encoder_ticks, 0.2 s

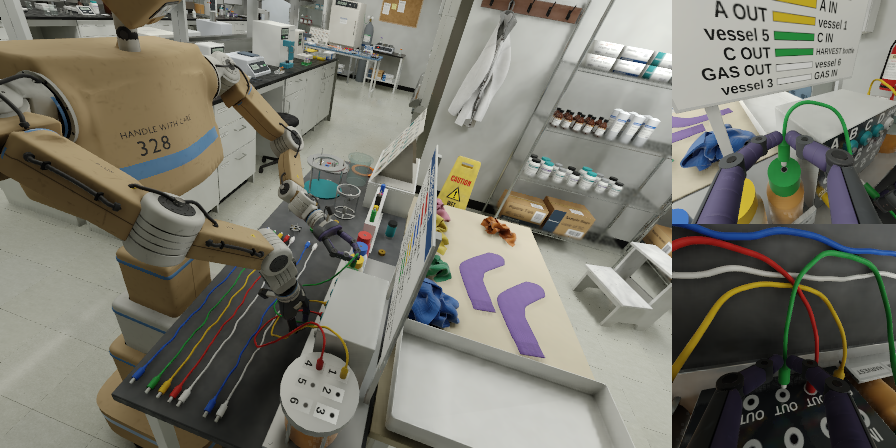R joints 72 2 -114 57 -39 -6 57, 481 -50 42, 25 26 -93, -3 96 26, 2, tips 0 -9 146, 0 10 147. L joints 41 30 -88 84 33 -17 143, 553 104 186, 87 -46 -18, -47 -88 0, 2, tips 0 10 146, 0 -9 147. Torso joints 617. Base. Camera 625 -572 752, -16 81 -57, 94 30 16
2872,2074,745,2696,1609,1976,2692,2,0,-9,146,0,10,147,2515,2391,1048,3006,2421,1851,3676,2,0,10,146,0,-9,147,617,0,0,2048

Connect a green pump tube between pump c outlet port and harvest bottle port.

2876,2066,746,2670,1605,1995,2684,0,0,-3,144,0,1,143,2509,2385,1048,2989,2423,1862,3678,1,0,5,144,0,0,143,617,0,0,2048
